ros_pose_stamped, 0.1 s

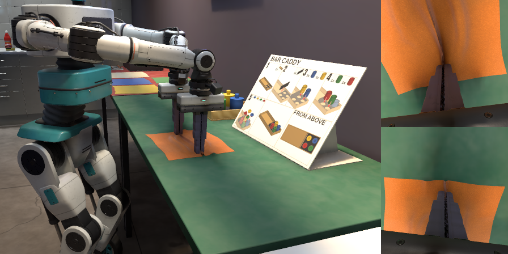R 574 -212 13, -1 0 -100, -83 -55 1, 2. L 462 -60 13, 0 0 -100, -83 -55 0, 2. Base. Camera 793 -1124 361, -25 92 -29, 96 26 1
right_pose: {position: {x: 0.5744, y: -0.2124, z: 0.0131}, orientation: {x: 0.882, y: -0.472, z: -0.001, w: 0.003}}
right_gripper: {position: 0.0020}
left_pose: {position: {x: 0.4623, y: -0.0597, z: 0.0131}, orientation: {x: -0.880, y: 0.474, z: 0.001, w: 0.002}}
left_gripper: {position: 0.0025}
base: {forward: 0.0000, left: 0.0000, turn_left: 0.000}

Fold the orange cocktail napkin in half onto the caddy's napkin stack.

right_pose: {position: {x: 0.5726, y: -0.2136, z: 0.0161}, orientation: {x: 0.881, y: -0.472, z: -0.004, w: 0.008}}
right_gripper: {position: 0.0000}
left_pose: {position: {x: 0.4646, y: -0.0576, z: 0.0161}, orientation: {x: -0.883, y: 0.470, z: 0.001, w: 0.002}}
left_gripper: {position: 0.0045}
